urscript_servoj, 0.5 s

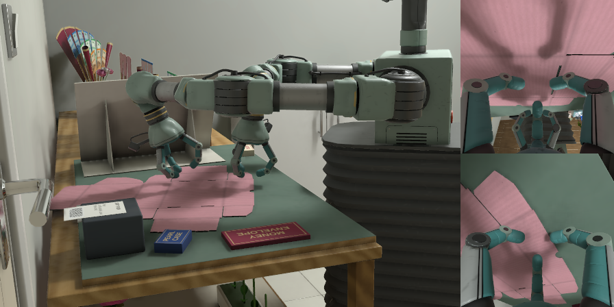R joints 93 -9 -89 87 -128 108 105, 424 161 40, 11 3 -99, -73 68 -6, 44, tips 0 -30 133, 26 15 133, -26 15 132. L joints 93 20 -94 43 -123 136 -69, 581 208 52, -36 -11 -93, 70 -69 -19, 44, tips 0 30 133, 26 -15 133, -26 -15 133. Torso joints 188. Base. Camera -23 1551 439, 32 -92 -23, -95 -32 -4
servoj([1.6296, -0.1653, -1.5589, 1.5243, -2.2421, 1.8933, 1.8352]) # right
rq_move(175) # right
set_thumb([0.000, -0.030, 0.133]) # right
set_index([0.026, 0.015, 0.133]) # right
set_middle([-0.026, 0.015, 0.132]) # right
servoj([1.6278, 0.3485, -1.6361, 0.7512, -2.1455, 2.3780, -1.2056]) # left
rq_move(176) # left
set_thumb([0.000, 0.030, 0.133]) # left
set_index([0.026, -0.015, 0.133]) # left
set_middle([-0.026, -0.015, 0.133]) # left
set_torso([0.188])
set_base([0.000, 0.000, 0.0000])

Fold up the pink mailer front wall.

rq_move(176) # right
set_index([0.026, 0.015, 0.132]) # right
servoj([1.5756, 0.3544, -1.6108, 0.7660, -2.1437, 2.3194, -1.1631]) # left
set_thumb([0.000, 0.031, 0.133]) # left
set_index([0.027, -0.015, 0.133]) # left
set_middle([-0.027, -0.015, 0.133]) # left
